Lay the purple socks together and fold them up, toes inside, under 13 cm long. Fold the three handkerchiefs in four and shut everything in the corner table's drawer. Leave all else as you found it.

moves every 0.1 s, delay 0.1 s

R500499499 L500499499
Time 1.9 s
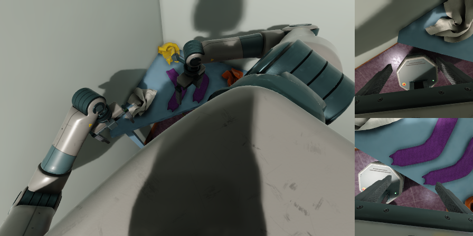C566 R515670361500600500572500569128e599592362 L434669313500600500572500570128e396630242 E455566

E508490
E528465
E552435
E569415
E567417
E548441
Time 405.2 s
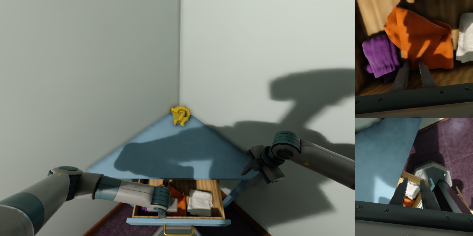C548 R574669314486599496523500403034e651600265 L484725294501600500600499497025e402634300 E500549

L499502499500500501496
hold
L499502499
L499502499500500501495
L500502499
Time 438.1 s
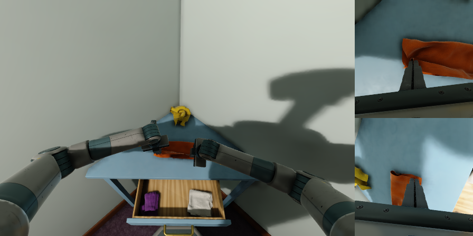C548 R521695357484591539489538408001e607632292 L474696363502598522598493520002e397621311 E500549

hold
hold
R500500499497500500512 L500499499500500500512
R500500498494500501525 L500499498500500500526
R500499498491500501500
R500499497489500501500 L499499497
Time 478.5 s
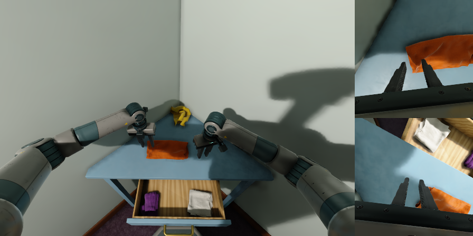C548 R534683348494600500406494467031e608625301 L460689368506600500600494497044e390613314 E500549

R514500483504481501500 L500526502
R516500480504479501500 L500525502
R518500479504477501500 L501521500
R519500478504476501500 L501516500500500500497
R519500477504475502500 L501510500
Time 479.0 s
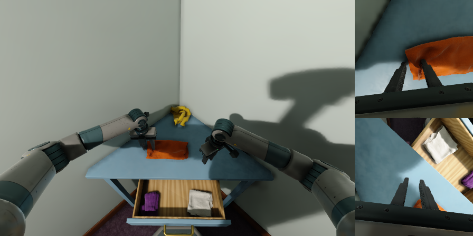C548 R540683341492600503418495443031e617622295 L460697369506600500600494497041e393616313 E500549

R519500476504475502500 L502505500500500500497
R519500476504474503500 L502502500
R519500476504474503500 L504502499500500500494
R520500477504474503500 L505502499
R520500477504475504503 L506502499500500499493
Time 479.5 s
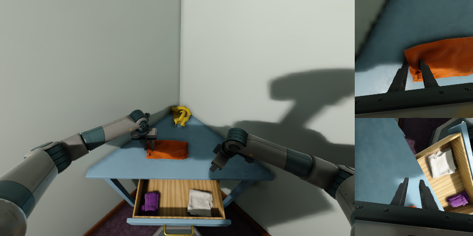C548 R547683333487599505442497418031e630616288 L460699370505600500600495497034e394617314 E500549

R520500477503475504500 L507502499
R519500476503475504500 L507501499500500499494
R518500478502476504500 L508501499
R517500479502477504500 L507501499500501499495
R516500481502479504500 L506501499
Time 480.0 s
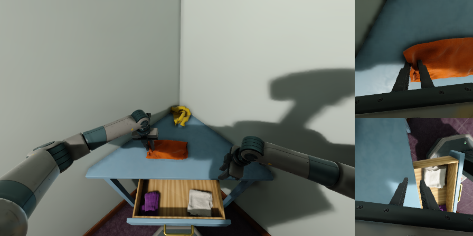C548 R554683324481598504472499404034e641608280 L462699370505600500600495497018e395617314 E500549

R514500482502481503500 L504501499500500499495
R512500485501484503500 L504502498
R509499487501487502500 L503502498500500500496
R507499491500490502500 L503502498
R504500493500493501500 L503502499500500500497
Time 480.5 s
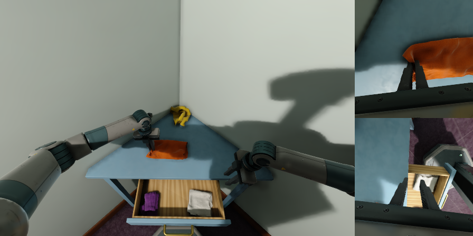C548 R559684318476597502494500400034e646603275 L463699370506600500600494497008e396617315 E500549

R502500496 L503502499
L503502499
L503502499
L503502498
hold
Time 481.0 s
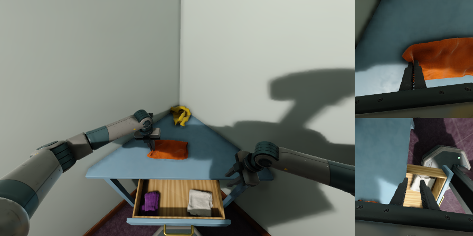C548 R559684318476597500497500400034e647602274 L465699370506600500600494497003e397617315 E500549

hold
L501501498
L501500498
L502496498501500501500e504503500
L502491498502500502500
L504484499502500503500
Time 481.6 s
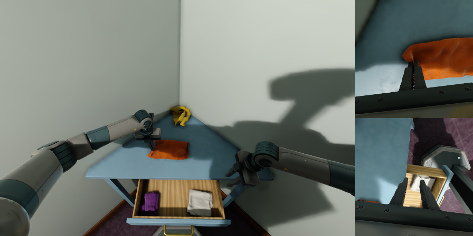C548 R559684317476597500497500400034e647602274 L465698369506600500600494497003e398618315 E500549

L504478499503500504500
L504478500502500504500
L503481499502500504500
L502488499
hold
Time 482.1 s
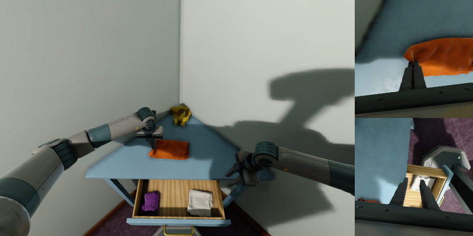C548 R559684317476597500497500400034e647602274 L467691369501600503600499497002e398616317 E500549

hold
L499498499
hold
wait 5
L502495499501500501500
L506489499502500502500
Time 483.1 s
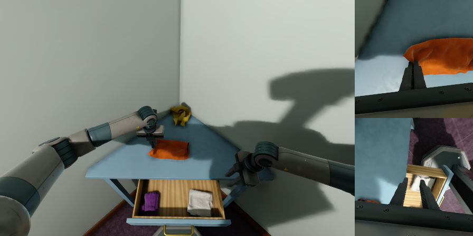C548 R559684317476597500497500400034e647602274 L467690369500600503600500497002e398615317 E500549

L513481498503500504500
L519476498504500506500
L523475497505500507500
L525476498505500508500
L523481498505501507500
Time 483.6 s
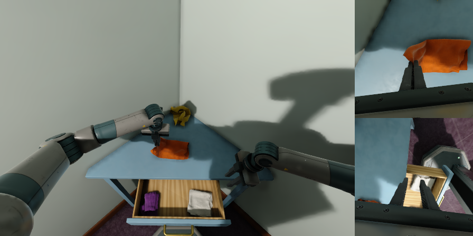C548 R559684317476597500497500400034e647602274 L475681368491599509600509497002e405613322 E500549

L522486498504501506500
L519490498504501506500
L519493498503500505500
L519494498503500505500e524491514
L520496498503500505500e525489515
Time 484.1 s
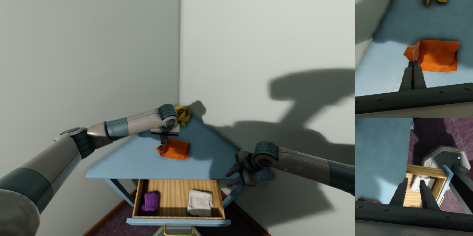C548 R559684317476597500497500400034e647602274 L482678368485598514599516497002e414612326 E500549

L523499498504501506500e528486517
L525502498505501506500e532487516
L527506498505501506500e536490513
L528509497505501506500e538491511
L528514497505501505500e539493509
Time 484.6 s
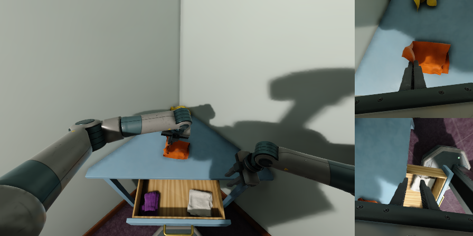C548 R559684317476597500497500400034e647602274 L492679368477595520597524498002e426607332 E500549

L527517497505501505500e538496506
L523518498504501504500e534501502
L519516499503501503500e528505498
L512511499
hold
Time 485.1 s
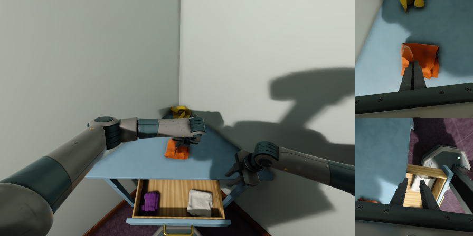C548 R559684317476597500497500400034e646602274 L501686367472593524596530498002e438608332 E500549

L502502499
hold
hold
hold
L503502498
L506506498
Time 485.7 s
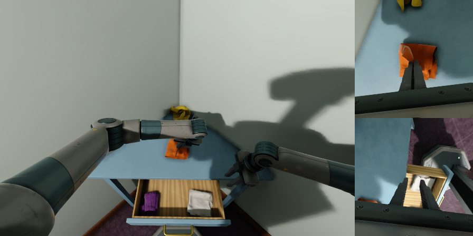C548 R559684317476597500497500400034e647602274 L502687367472593525596530498002e439608332 E500549

L511512498
L515516498
L516518497
L514516497
L510512498500501498500
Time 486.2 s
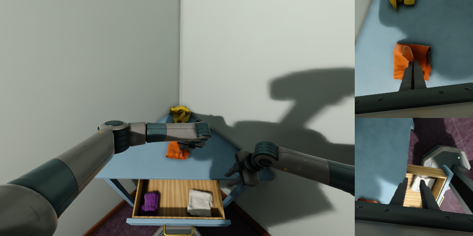C548 R559684317476597500497500400034e646602274 L507693366472593525595530498002e446610330 E500549

L505508499500500495511
L504505499500500493500
L505503499500500492514
L508502499499500492500
L511501499498500492500
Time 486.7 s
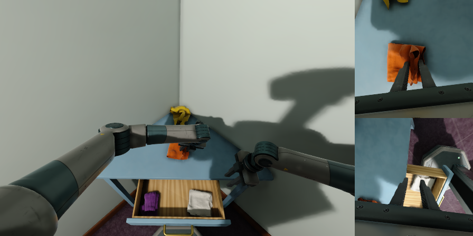C548 R559684317476597500497500400034e647602274 L511696366480595524598521497027e444612329 E500549

L513500498498500493500
L514499498499500494500
L515499498499500495500
L516499499499500496500
L517499499499500496500
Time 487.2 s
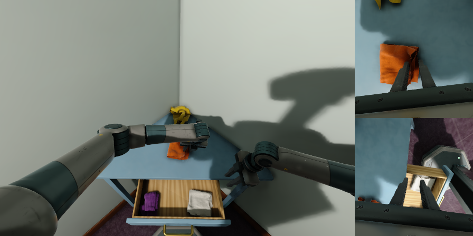C548 R559684317476597500497500400034e647602274 L516696366486597522599515497027e445612329 E500549

L516499499
L514499499500500497500
L512498499500500497500
L510496499499500497500
L508493498e505501499
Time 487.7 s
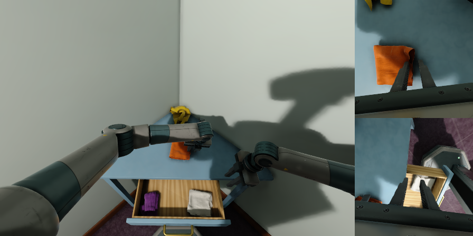C548 R559684317476597500497500400034e646602274 L521696366490597521599511497027e448612329 E500549

L505490498499499498500
L502487497498499498500
L494484495
L485481492497500499500
L474480489497500499500
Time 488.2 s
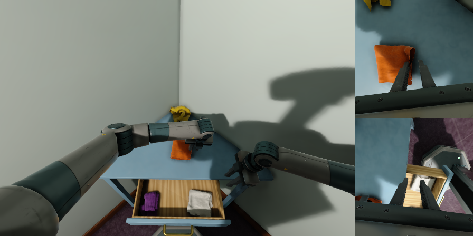C548 R559684317476597500497500400034e646602274 L522691365492598519600509497027e446611330 E500549

L466479486496500499500
L465482486496500499500
L469485488
L480491492
L489495496
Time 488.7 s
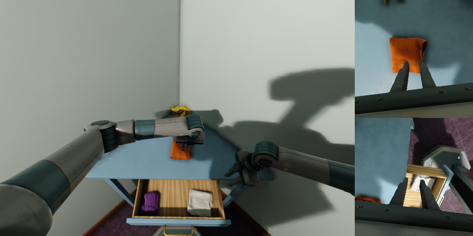C548 R559684317476597500497500400034e647602274 L510685360493599515600507497027e433610331 E500549

L495498498499500500500
hold
hold
L499499499
L499499499500499500500
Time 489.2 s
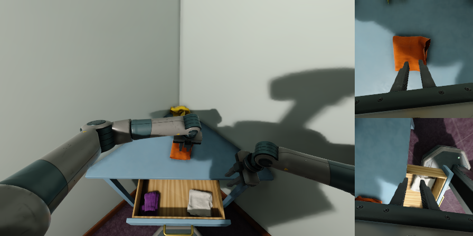C548 R559684317476597500497500400034e647602274 L509684360493599514600507497027e431609331 E500549

L499499499500498500500
L499499498500495500503
L499499497499491499500
L498499497499486499500e503508495
L497500496499481498500
L497500495499478498503
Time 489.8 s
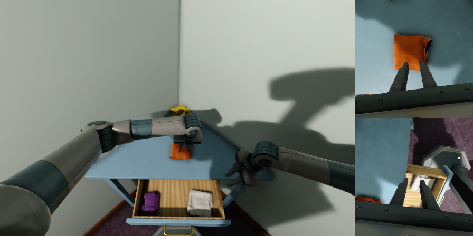C548 R559684317476597500497500400034e647602274 L509684360493599512600506507030e432611330 E500549

L496501495498475498500
L496500495498474498500
L496500495498474498500
L496501494499474497503
L497500495499474497500
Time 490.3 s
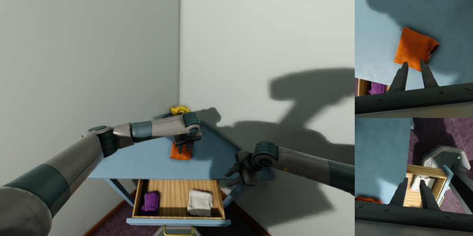C548 R559684317476597500497500400034e647602274 L508685358492599507592504539036e432615327 E500549

L496501495500473497500e500513489
L496501495500474497500e500514489
L496501495500474497504
L496501495500474497500
L496501496500474497500
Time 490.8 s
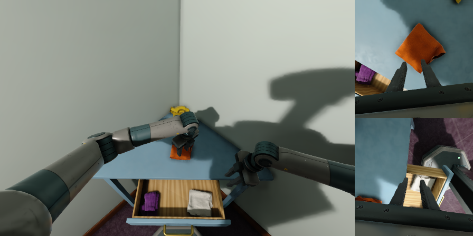C548 R559684317476597500497500400034e647602274 L507686357494600504572502569040e431620323 E500549

L496503496501474496500
L495505496501474496503
L495506496502474496500
L495507496502474496500
L495508497503475496500
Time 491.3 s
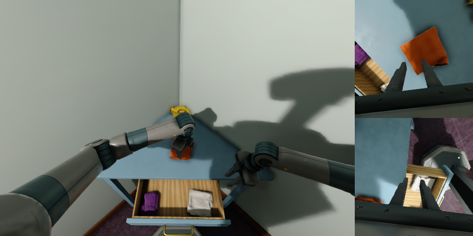C548 R559684317476597500497500400034e647602274 L505687355498600504541497591043e429625319 E500549

L495508497503476496500
L496507498503481497500
L497505498502485498503
hold
L499501498
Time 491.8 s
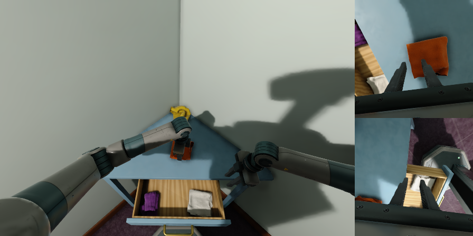C548 R559684317476597500497500400034e647602274 L504690355501600506517494598046e427629314 E500549

hold
hold
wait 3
L499503499
L499508499
L499514499
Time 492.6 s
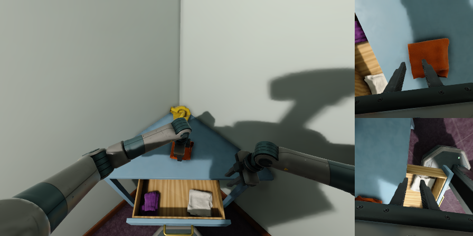C548 R559684317476597500497500400034e647602274 L504691355501600507515493599046e427630314 E500549

L499518499
L499519499
L499516499500500500494
L500510500
L499505502500500500495
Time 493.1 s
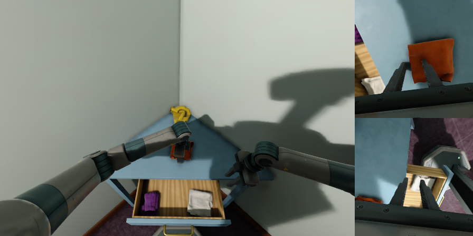C548 R559684317476597500497500400034e647602274 L504698355501600506515494599040e428631312 E500549

L500501503
L500501504501500499495
L500501505
L499501504501500499492
L499501505
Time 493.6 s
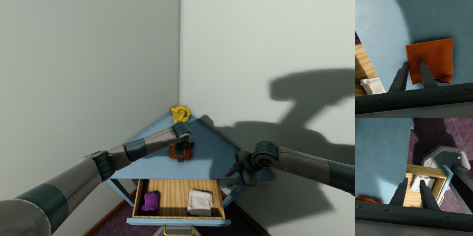C548 R559684318476597500497500400034e647602274 L504698356501600506515493599024e428631313 E500549

L499501504500499500495
L499501504
L499501503500499500493
L499501504
L499501504500500500494
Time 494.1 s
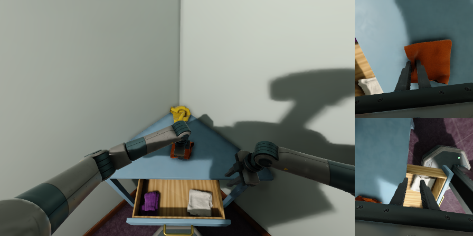C548 R559684318476597500497500400034e647602274 L505698358501600507515493599015e428630314 E500549

L499501504
L499502504500500500496
L499502503
L499502503500500500495
L499502503
